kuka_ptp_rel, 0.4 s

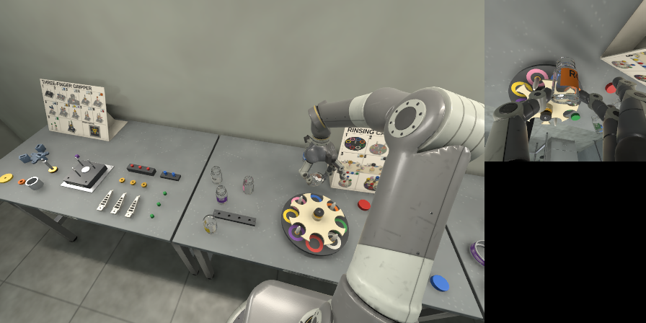R joints 12 40 25 94 -50 74 65, 607 10 160, -14 -19 -97, 51 -86 10, 44, tips 0 -35 175, 30 95 177, 0 32 177, -30 94 176. Torso joints 747. Base. Camera 16 177 854, 64 17 -75, 25 -97 0

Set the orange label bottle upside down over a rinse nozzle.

PTP_REL {A1 0.46, A2 6.39, A3 -8.43, A4 -13.76, A5 0.09, A6 29.69, A7 -5.64}
GRIP(29.4)
